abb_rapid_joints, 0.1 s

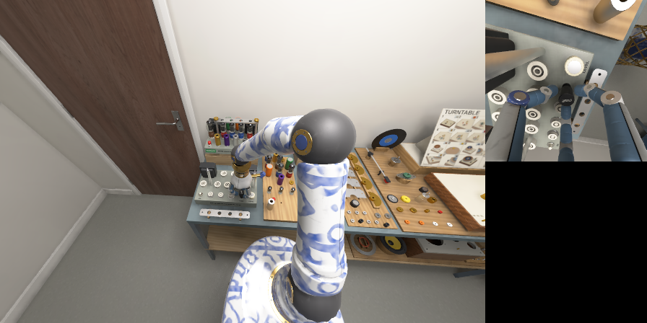R joints -7 26 24 118 -17 39 -121, 416 181 957, 0 0 -100, -96 29 0, 30, tips 0 -23 146, 20 12 146, -20 12 147. Torso joints 590. Base. Head 3 48. Camera 19 155 1613, 67 4 -74, 5 -100 0
MoveAbsJ [-6.6,26.3,24.3,117.9,-17.0,38.9,-121.5], vmax, fine, tool0;
g_MoveTo 30.3;
Set_thumb [0.0,-23.2,146.5];
Set_index [20.1,11.5,146.4];
Set_middle [-20.1,11.5,146.6];
Set_torso [590.5];
Set_base [0.0,0.0,0.0];
Set_head [3.1,48.0];

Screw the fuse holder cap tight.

MoveAbsJ [-6.1,26.3,24.8,118.0,-17.4,39.0,-123.6], vmax, fine, tool0;
g_MoveTo 30.2;
Set_thumb [0.0,-22.8,146.4];
Set_index [19.8,10.9,146.6];
Set_middle [-20.2,11.6,146.5];
